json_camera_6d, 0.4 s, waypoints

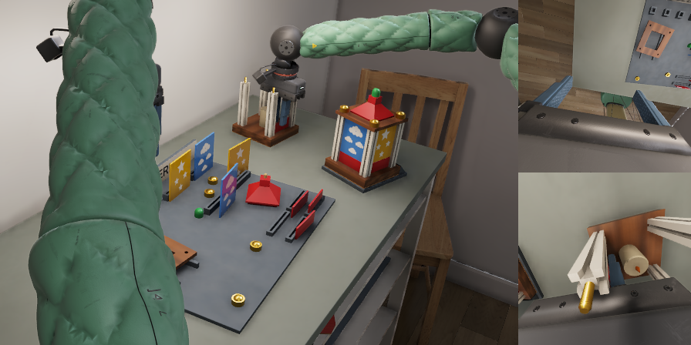R 53 -142 1610, -9 87 49, -79 -36 50, 15. L -174 -12 754, -8 87 48, 52 -37 77, 110. Base. Camera 709, 8 -87 -48
{"right": {"position": [0.053, -0.142, 1.610], "rotation": [-0.611, 0.339, -0.715, -0.787, -0.358, 0.503], "gripper": 0.015}, "left": {"position": [-0.174, -0.012, 0.754], "rotation": [-0.849, -0.315, 0.424, 0.521, -0.374, 0.767], "gripper": 0.110}, "base": [0.000, 0.000, 0.000]}

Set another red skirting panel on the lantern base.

{"right": {"position": [0.062, -0.222, 1.561], "rotation": [-0.611, 0.339, -0.715, -0.787, -0.358, 0.503], "gripper": 0.015}, "left": {"position": [-0.174, -0.012, 0.754], "rotation": [-0.849, -0.315, 0.424, 0.521, -0.375, 0.767], "gripper": 0.110}, "base": [0.000, 0.000, 0.000]}
